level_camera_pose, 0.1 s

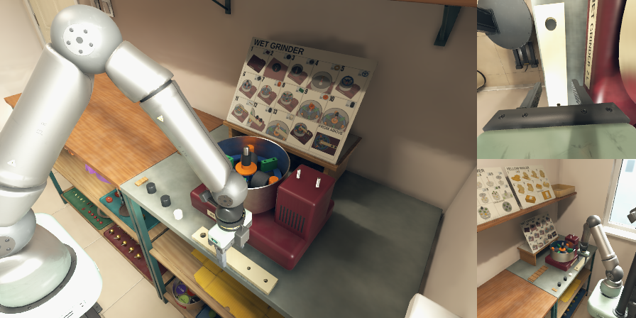R -20 626 428, 0 100 0, 63 0 78, 60. Base. Camera 1494, 0 60 80, 100 0 0
R495656357500600500563500578060 B500500500

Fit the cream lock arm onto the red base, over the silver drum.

R495659357500600500563500578060
